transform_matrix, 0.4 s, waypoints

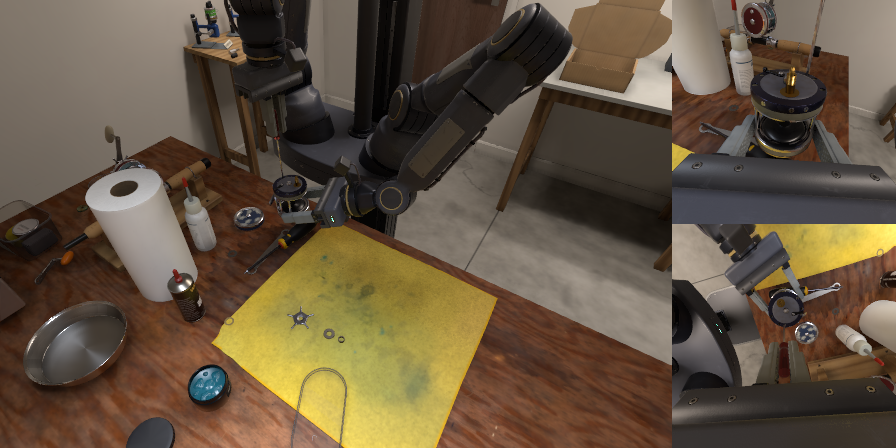R 405 65 246, -1 2 -100, 98 -17 -1, 11. L 413 99 73, 30 -89 -34, -95 -32 0, 69. Base. Camera 863 514 594, -60 -41 -69, -56 83 0
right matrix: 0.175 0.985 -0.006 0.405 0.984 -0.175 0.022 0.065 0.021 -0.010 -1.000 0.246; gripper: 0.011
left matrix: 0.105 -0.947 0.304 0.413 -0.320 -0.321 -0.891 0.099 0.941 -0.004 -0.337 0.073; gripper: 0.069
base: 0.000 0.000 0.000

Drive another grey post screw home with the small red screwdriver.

right matrix: -0.714 0.700 -0.010 0.402 0.700 0.714 0.024 0.064 0.024 0.010 -1.000 0.246; gripper: 0.000
left matrix: 0.104 -0.947 0.304 0.413 -0.315 -0.321 -0.893 0.099 0.943 -0.003 -0.331 0.073; gripper: 0.059
